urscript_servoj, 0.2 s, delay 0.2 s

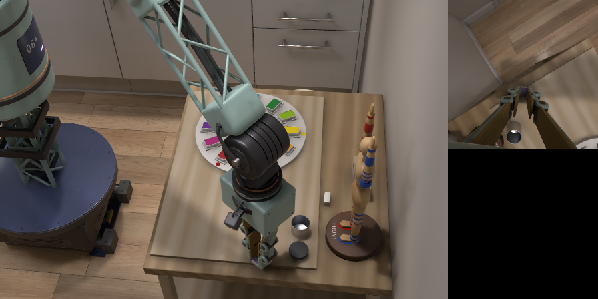R joints 35 65 72 0 42 94, 815 -552 39, 0 0 -100, -77 63 0, 18. Torso joints 155. Camera 903 -1215 1129, -14 65 -75, 99 14 -6
servoj([0.6121, 1.1388, 1.2622, -0.0034, 0.7413, 1.6464])
rq_move(229)
set_torso([0.155])

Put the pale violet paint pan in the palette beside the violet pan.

servoj([0.6027, 1.0935, 1.3119, -0.0034, 0.7333, 1.5684])
rq_move(237)
